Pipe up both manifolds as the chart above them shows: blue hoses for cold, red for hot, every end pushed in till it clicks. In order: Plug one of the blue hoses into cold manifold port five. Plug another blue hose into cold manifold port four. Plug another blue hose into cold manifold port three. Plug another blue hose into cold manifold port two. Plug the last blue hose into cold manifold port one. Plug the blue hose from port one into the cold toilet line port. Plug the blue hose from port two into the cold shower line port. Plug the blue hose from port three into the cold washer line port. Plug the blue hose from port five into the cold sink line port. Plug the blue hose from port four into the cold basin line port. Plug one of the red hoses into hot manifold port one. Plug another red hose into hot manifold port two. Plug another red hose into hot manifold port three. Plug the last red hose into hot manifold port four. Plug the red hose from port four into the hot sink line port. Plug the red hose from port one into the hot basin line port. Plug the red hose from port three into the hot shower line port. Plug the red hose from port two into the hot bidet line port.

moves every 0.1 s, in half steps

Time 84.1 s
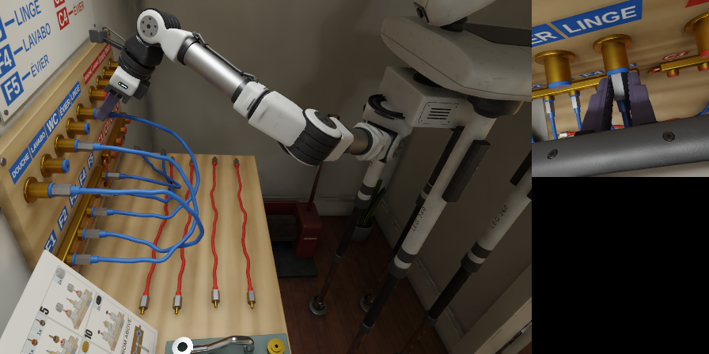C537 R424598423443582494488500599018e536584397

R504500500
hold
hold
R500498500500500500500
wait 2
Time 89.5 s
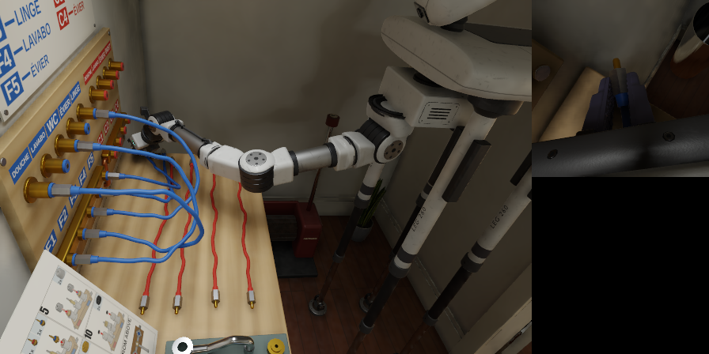C537 R411677510450575544566500576016e513631430

R516488492501498502500
R535474481e512486452
R559458462501496502500e526478421
R578450446500494500500e541478402
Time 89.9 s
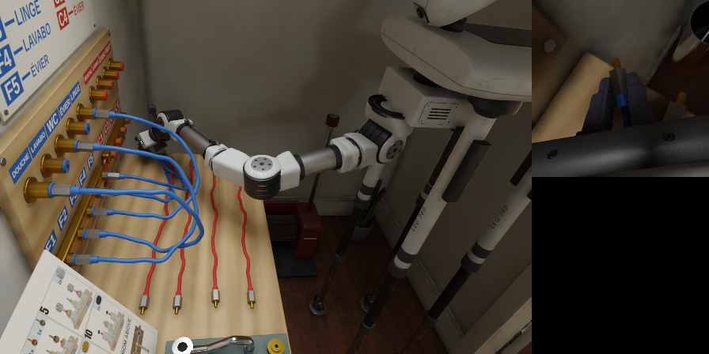C537 R420671505448574543563500577016e516628420

R593450430502490499500e551480395
R599454421501490497500e564482393
R604456416499490498500e574482395
R604456416500490500500e578482404
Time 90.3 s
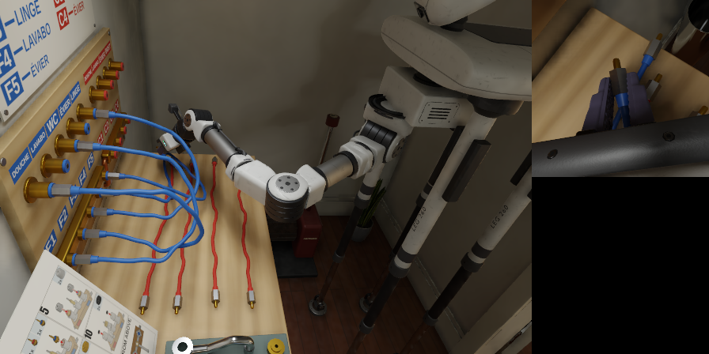C537 R441661489444573539558500582016e529624399

R604456416500488500500e585482410
R603456414501488497500e590482419
R600452414501490497500e597478424
R598450413499490498500e602476431
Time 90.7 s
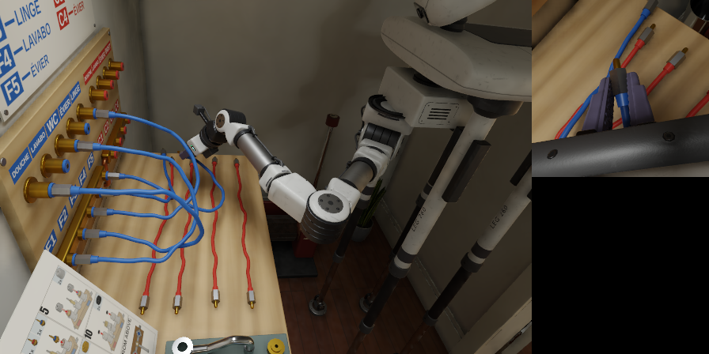C537 R462652471442573535551500586016e548621381

R591444412499488498500e607474437
R582434407499486498500e606470449
R569424404500484500500e606466457
R558416403500482500500e597466466
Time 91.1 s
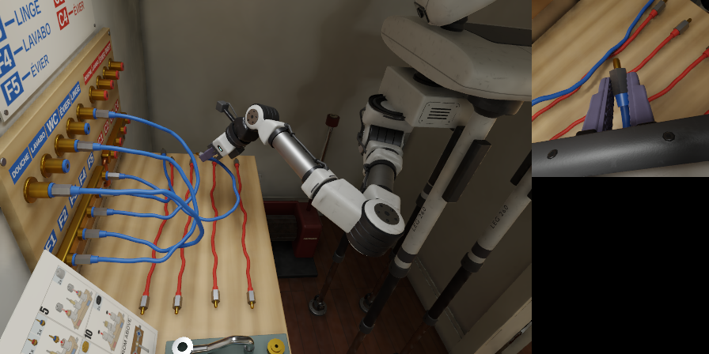C537 R477640455439573529543500590016e570615370

R542408404500482500500
R532402405502482499500
R518398405502482499500e565452491
R509394404500480500500
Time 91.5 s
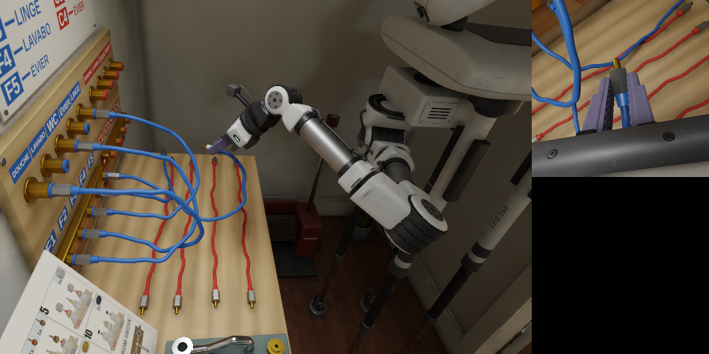C537 R484618433435573520529499596016e587607367

R498392408500478500500
R480394412500476500500
R444408425500474500500e476432514
R412422443499470503500
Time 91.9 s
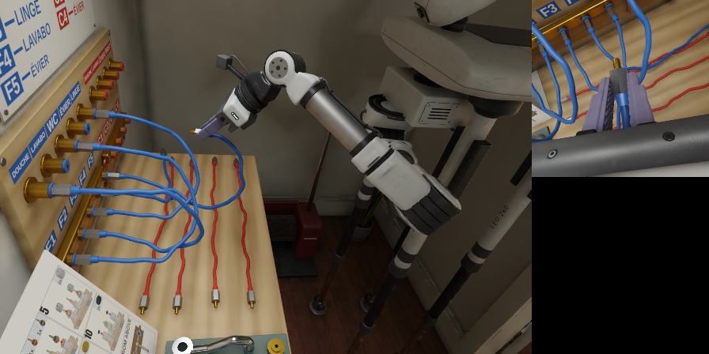C537 R477598416433574509512499599016e588596368

R387440459499468503500
R375460472499470503500e406444539
R379484481499476503500e410460539
R393504485499482503500e422480536
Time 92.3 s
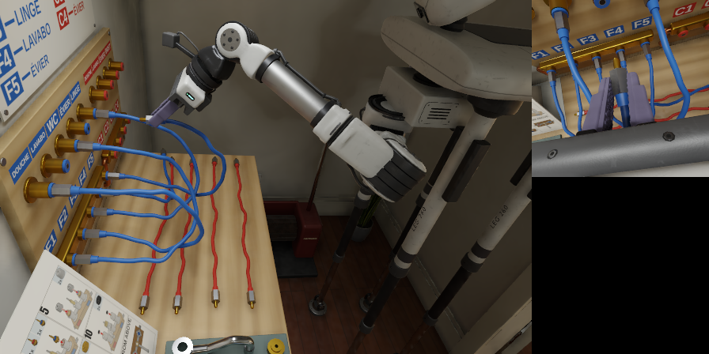C537 R453591410432573496493499600016e570584375

R405522488499488503500e430498530
R417532489498492501500e439510525
R436532491e451514519
R455526495e469512513
